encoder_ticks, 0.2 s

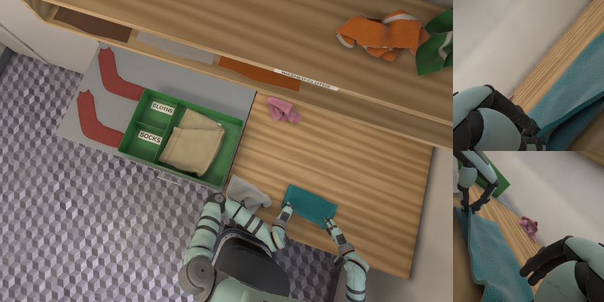R joints 3 41 1 128 77 -60 -1, 442 -222 836, 32 28 -90, 69 59 43, 33, tips 13 16 105, 18 62 106, 3 62 105. L joints 64 23 -80 115 35 -123 135, 453 -32 808, 42 -3 -91, -91 6 -42, 0, tips 13 -31 106, 17 -43 105, 4 -41 107. Torso joints 190. Base. Camera 343 229 2073, 19 8 -98, 39 -92 0
2086,2519,2060,3508,2923,1371,2034,33,13,16,105,18,62,106,3,62,105,2781,2309,1133,3355,2448,646,3587,0,13,-31,106,17,-43,105,4,-41,107,190,0,0,2048

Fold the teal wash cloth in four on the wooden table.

2066,2448,2051,3561,2762,1341,2154,33,13,16,104,19,63,106,3,62,105,2781,2309,1133,3355,2447,646,3588,0,17,-66,87,16,-23,94,5,-28,99,190,0,0,2048
